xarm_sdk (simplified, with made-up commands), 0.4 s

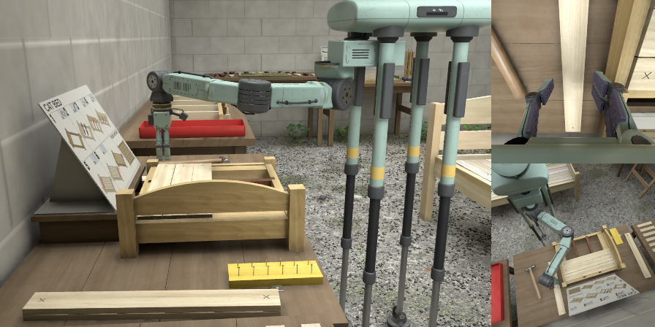R 805 -2 101, 0 0 -100, 0 100 0, 68. Base. Camera 647 1587 489, -7 -96 -26, -100 8 -1
arm.set_servo_cartesian([805.2, -2.4, 100.6, 179.9, -0.1, 179.9])
arm.set_gripper_position(478)
base.move(0.0, 0.0, 0.0)

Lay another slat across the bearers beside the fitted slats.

arm.set_servo_cartesian([814.2, -2.2, 71.4, 180.0, -0.1, 179.8])
base.move(0.0, -0.1, 0.0)
